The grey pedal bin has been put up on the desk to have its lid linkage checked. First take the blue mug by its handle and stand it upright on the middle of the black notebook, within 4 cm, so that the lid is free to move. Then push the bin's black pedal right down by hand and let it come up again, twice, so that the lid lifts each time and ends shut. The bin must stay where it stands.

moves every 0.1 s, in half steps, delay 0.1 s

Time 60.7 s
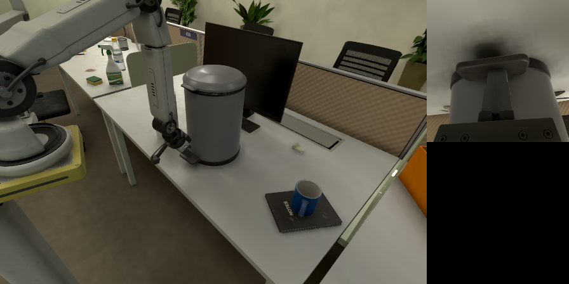C537 R479647417528590535427496569000

R498530496
R499532498
R499530498
R499526498
R499522498
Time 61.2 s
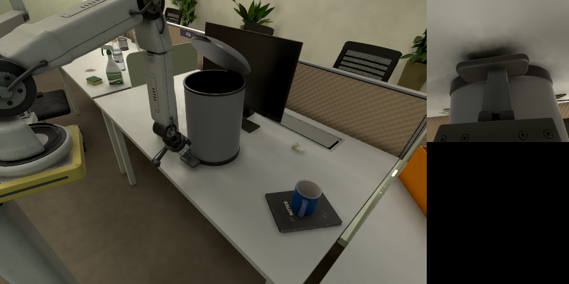C537 R479650417528589535427496569000

R499520498
R498520496
R498518496
R498518496
R498518496
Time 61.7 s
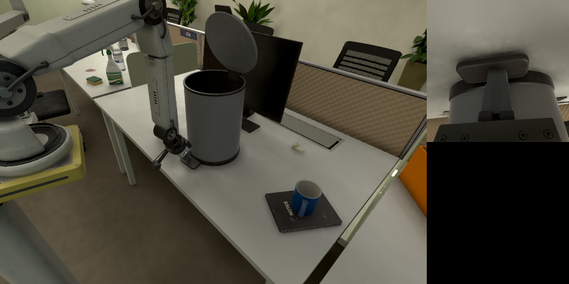C537 R479653417528589535427496569000

R497520495
R497524495
R497528495
R497530495
R497532495
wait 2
R497524495
R497514495
R497504495
R498494496
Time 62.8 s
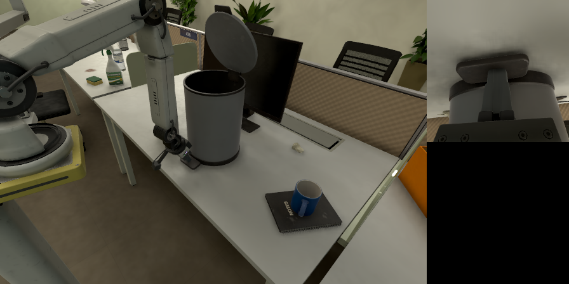C537 R479653417528589535427496569000

R498484496
R500476500
R501476502
R501476502500500500512
R501468502
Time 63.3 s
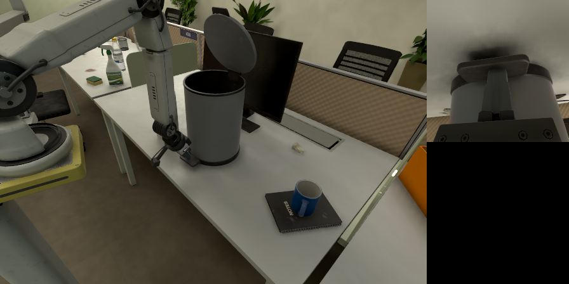C537 R479648417528590534427496569000

R500458500500500500529
R495446496
R491438491500500500526
R486436485
R482440482500500500510
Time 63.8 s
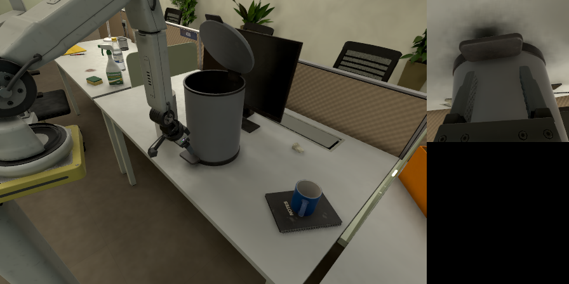C537 R478636416528590534427496569058

R485454483
R490470489
R495484494
hold
hold
